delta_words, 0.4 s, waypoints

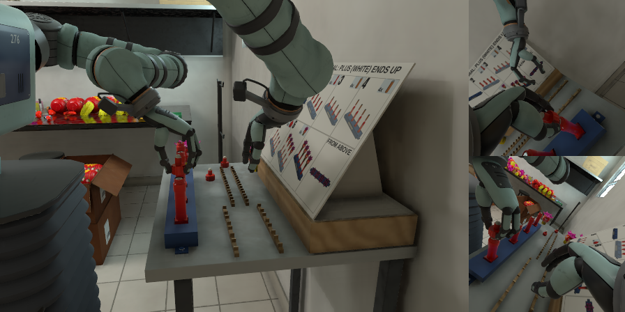R 29 175 569, -23 97 -3, -11 0 99, 30, tips 13 18 105, 18 60 105, 4 61 105. L -104 187 577, 2 100 0, -99 2 -11, 19, tips 13 -23 104, 18 -54 106, 3 -55 105. Base. Camera 1107, 0 28 96, 100 0 0

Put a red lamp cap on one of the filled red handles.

R right 0 close 1t500499500i500499500m500500500 L down 6 away 1 tipaway 0 close 15t501489497i499507498m500502499 B500500500
